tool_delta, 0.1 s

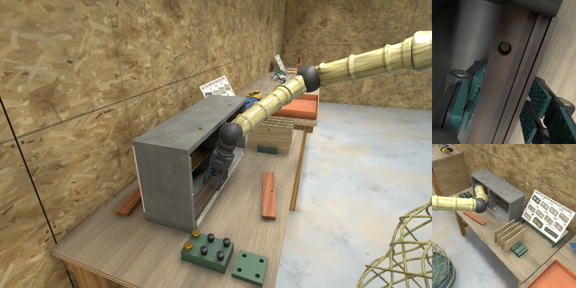R -18 560 853, -29 95 11, 88 31 -35, 50. Base. Camera 632, -1 42 91, 100 1 0

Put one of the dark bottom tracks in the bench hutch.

R500500503500500500490 B500500500
